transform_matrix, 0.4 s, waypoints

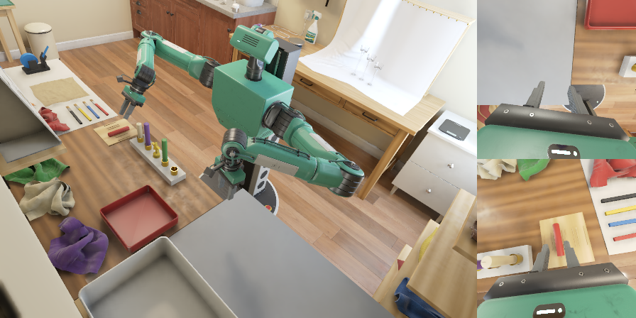R 518 -331 901, 58 0 -81, -1 -100 -1, 30. L 502 332 973, 1 0 -100, -17 -99 0, 48. Base. Camera 1012 760 1727, -58 -46 -67, -71 69 14
right matrix: 0.813 -0.007 0.582 0.518 -0.009 -1.000 0.002 -0.331 0.582 -0.007 -0.813 0.901; gripper: 0.030
left matrix: 0.986 -0.169 0.005 0.502 -0.169 -0.986 -0.002 0.332 0.006 0.001 -1.000 0.973; gripper: 0.048
base: 0.000 0.000 0.000

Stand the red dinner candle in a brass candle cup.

right matrix: 0.767 0.009 0.641 0.511 0.004 -1.000 0.009 -0.335 0.641 -0.004 -0.767 0.841
left matrix: 0.986 -0.169 0.006 0.502 -0.169 -0.986 -0.003 0.332 0.006 0.002 -1.000 0.973
